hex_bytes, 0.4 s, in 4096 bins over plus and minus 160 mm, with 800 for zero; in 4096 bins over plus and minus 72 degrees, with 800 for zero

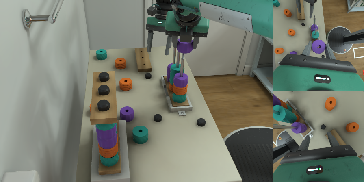R 76 505 950, -15 93 -33, -90 1 43, 64. L 140 371 738, 10 85 52, 98 0 -18, 46. Base. Camera 616, -1 59 80, 100 2 0

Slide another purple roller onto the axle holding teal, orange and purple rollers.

7D2CC49178036AB7FE6BB8A67C9843800800800AB0800800800
